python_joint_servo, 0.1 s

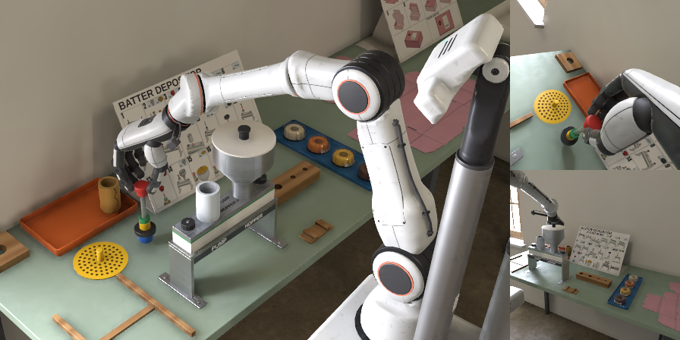R joints -1 16 102 18 32 -48, 696 76 189, 1 0 -100, 93 36 1, 26, tips 22 44 176, 30 91 178, 6 93 179, -18 87 173, -39 89 155. Torso joints 494. Base. Camera -334 1040 1276, 48 -65 -60, -79 -61 3
arm.servo_j([-0.014, 0.286, 1.787, 0.314, 0.566, -0.841])
arm.gripper.move(0.026)
arm.move_thumb(0.022, 0.044, 0.176)
arm.move_index(0.030, 0.091, 0.178)
arm.move_middle(0.006, 0.093, 0.179)
arm.move_ring(-0.018, 0.087, 0.173)
arm.move_little(-0.039, 0.089, 0.155)
torso.move(0.494)
base.move(0.000, 0.000, 0.000)

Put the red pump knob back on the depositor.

arm.servo_j([-0.015, 0.217, 1.777, 0.234, 0.647, -0.796])
arm.gripper.move(0.011)
arm.move_thumb(0.024, 0.069, 0.168)
arm.move_index(0.029, 0.077, 0.174)
arm.move_middle(0.006, 0.082, 0.175)
